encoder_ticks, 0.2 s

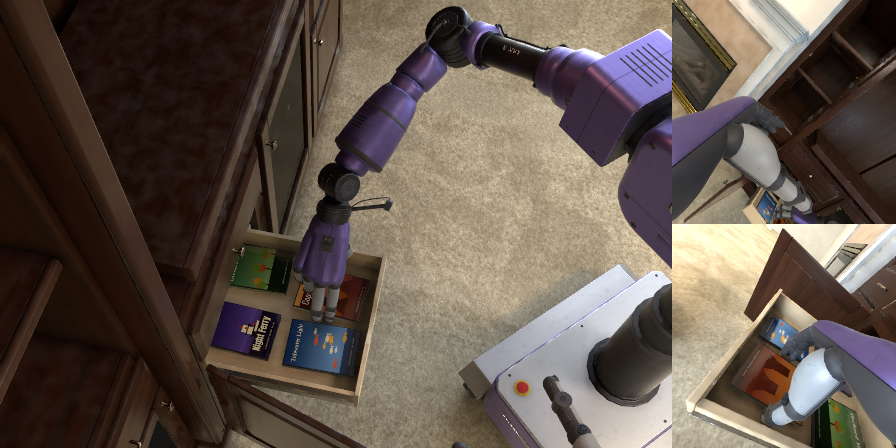R joints 10 70 -32 95 93 -33 -45, 603 -603 37, 0 1 -100, 74 67 1, 139, tips 26 -1 218, 41 165 220, 11 165 219, -17 70 116, -37 69 104. L joints 35 22 -20 136 47 -63 88, 654 10 656, 2 -98 -17, -100 -3 5, 168, tips 26 18 216, 37 -182 218, 7 -183 219, -22 -184 213, -49 -181 180. Torso joints 301. Camera 1098 128 1872, -29 -42 -86, -84 54 1
2167,2842,1686,3133,3108,1677,1540,139,26,-1,218,41,165,220,11,165,219,-17,70,116,-37,69,104,2443,2295,1822,3592,2584,1326,3055,168,26,18,216,37,-182,218,7,-183,219,-22,-184,213,-49,-181,180,301

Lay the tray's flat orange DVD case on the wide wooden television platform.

2169,2832,1683,3123,3102,1677,1535,139,26,-1,218,41,165,220,11,165,219,-17,71,116,-36,69,104,2443,2294,1822,3592,2585,1326,3055,168,26,18,216,37,-182,218,7,-183,219,-22,-184,213,-49,-181,180,301
